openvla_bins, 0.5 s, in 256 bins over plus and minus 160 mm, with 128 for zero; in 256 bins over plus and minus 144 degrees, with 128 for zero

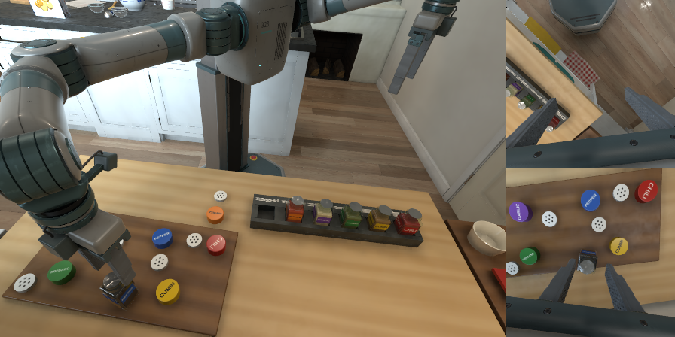R -256 183 463, -4 73 69, 92 30 -26, 57. L 408 -240 691, -5 73 68, 65 -49 57, 128. Base. Camera 593, 5 -73 -68

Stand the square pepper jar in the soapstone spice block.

126 129 128 128 128 128 113 128 128 128 128 128 128 255 128 128 128
